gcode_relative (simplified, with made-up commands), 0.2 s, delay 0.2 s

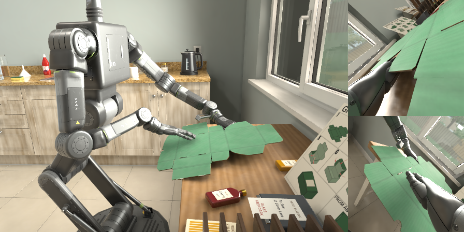R 290 53 752, 20 12 -97, 84 49 23, 29, tips 55 104 74, 27 143 97, 4 153 102, -18 145 97, -40 121 88. L 553 218 721, 36 -24 -90, -58 70 -42, 30, tips 56 -104 75, 27 -143 97, 4 -153 102, -18 -145 97, -40 -121 88. Base. Camera 525 -955 1216, -21 93 -29, 98 21 -3

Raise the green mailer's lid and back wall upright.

T1 G91 G1 X-0.4 Y-0.1 Z-16.2 A0.0 B0.0 C0.0 S29.6
T2 G91 G1 X-0.6 Y-1.8 Z1.5 A-0.3 B-0.7 C0.4 S29.7
T2 M100 (thumb) -1.2 -0.4 -0.1
T2 M100 (middle) 0.2 -1.1 -0.1
